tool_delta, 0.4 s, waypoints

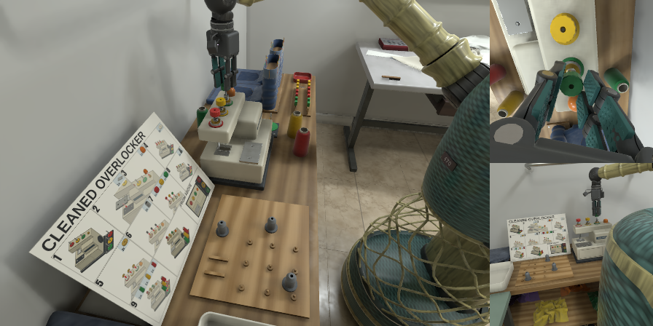R -62 350 782, 0 100 0, -81 0 59, 27. Base. Camera 617, 0 66 75, 100 0 0

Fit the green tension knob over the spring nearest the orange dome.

R500500502500500500495 B500500500
